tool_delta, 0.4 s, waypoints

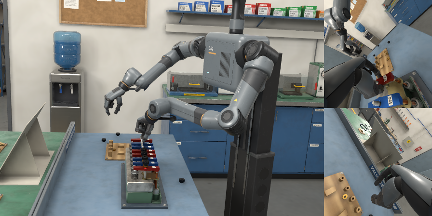R -238 503 1979, -8 98 16, -89 0 -45, 14, tips 17 26 123, 25 67 125, 6 44 75, -13 41 66. L -62 563 1736, -24 97 1, 36 10 -93, 6, tips 17 -31 123, 25 -62 124, 6 -45 64, -14 -43 57. Base. Camera 719, 1 23 97, 100 -5 0

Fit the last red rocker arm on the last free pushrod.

R500500500500500500501t500501500i500500500m500500500r500500500 L502500503500500500494t502492498i499508497m500500500r500501500 B500500500
